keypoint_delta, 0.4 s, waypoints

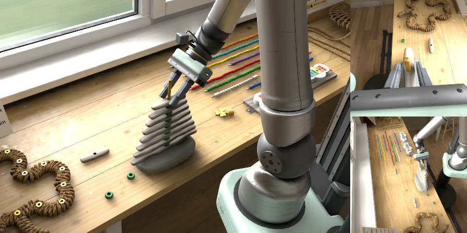R 26 638 821, -52 73 -44, -64 0 77, 32. Base. Camera 1617, 4 65 76, 100 -7 0

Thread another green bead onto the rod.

R503496502503501498497501504 B500500500
